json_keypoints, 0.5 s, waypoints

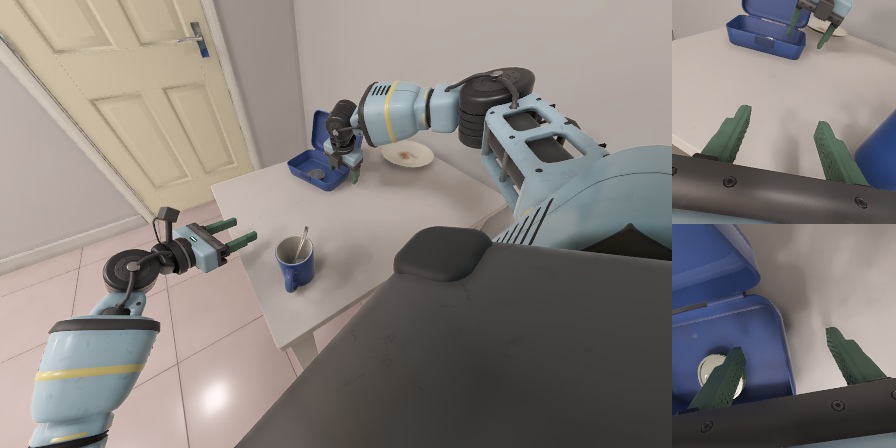R 612 -522 44, 18 -24 -95, -98 -12 -15, 82. L 602 -152 74, 13 -94 -32, -99 -14 0, 65. Camera 195 -57 476, 47 -49 -74, -72 -70 0
{"right": {"points": [590.1, -492.9, 158.4, 661.7, -516.1, 51.9, 561.5, -528.1, 36.1]}, "left": {"points": [586.1, -39.1, 112.5, 559.9, -157.6, 74.1, 643.9, -145.7, 73.8]}}

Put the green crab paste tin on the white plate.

{"right": {"points": [651.6, -435.1, 181.0, 720.7, -473.8, 77.3, 622.2, -500.5, 72.1]}, "left": {"points": [586.0, -39.1, 112.5, 559.8, -157.6, 74.1, 643.8, -145.7, 73.8]}}
